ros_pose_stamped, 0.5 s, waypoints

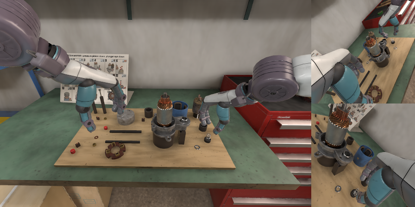R 663 -199 96, 0 0 -100, 90 43 0, 34, tips 21 31 153, 30 85 154, 6 86 155. L 567 149 206, 0 0 -100, -85 52 0, 74, tips 21 -11 153, 30 -105 155, 5 -105 154. Base. Camera 256 2 436, 86 2 -52, 2 -100 0
right_pose: {position: {x: 0.6631, y: -0.1988, z: 0.0964}, orientation: {x: 0.535, y: 0.845, z: -0.002, w: 0.000}}
right_gripper: {position: 0.0340}
right_thumb: {thumb_x: 0.0212, thumb_y: 0.0309, thumb_z: 0.1532}
right_index: {index_x: 0.0300, index_y: 0.0850, index_z: 0.1541}
right_middle: {middle_x: 0.0056, middle_y: 0.0856, middle_z: 0.1546}
left_pose: {position: {x: 0.5666, y: 0.1487, z: 0.2057}, orientation: {x: -0.488, y: 0.873, z: -0.001, w: 0.002}}
left_gripper: {position: 0.0737}
left_thumb: {thumb_x: 0.0209, thumb_y: -0.0107, thumb_z: 0.1533}
left_index: {index_x: 0.0298, index_y: -0.1045, index_z: 0.1546}
left_middle: {middle_x: 0.0052, middle_y: -0.1050, middle_z: 0.1542}
base: {forward: 0.0000, left: 0.0000, turn_left: 0.000}

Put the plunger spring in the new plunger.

right_pose: {position: {x: 0.6624, y: -0.1977, z: 0.0573}, orientation: {x: 0.534, y: 0.845, z: -0.001, w: 0.003}}
right_gripper: {position: 0.0337}
right_thumb: {thumb_x: 0.0212, thumb_y: 0.0310, thumb_z: 0.1532}
right_index: {index_x: 0.0300, index_y: 0.0843, index_z: 0.1542}
right_middle: {middle_x: 0.0057, middle_y: 0.0856, middle_z: 0.1546}
left_pose: {position: {x: 0.5669, y: 0.1486, z: 0.2055}, orientation: {x: -0.488, y: 0.873, z: -0.001, w: 0.002}}
left_gripper: {position: 0.0736}
left_thumb: {thumb_x: 0.0209, thumb_y: -0.0116, thumb_z: 0.1532}
left_index: {index_x: 0.0300, index_y: -0.1052, index_z: 0.1545}
base: {forward: -0.0001, left: -0.0001, turn_left: 0.000}
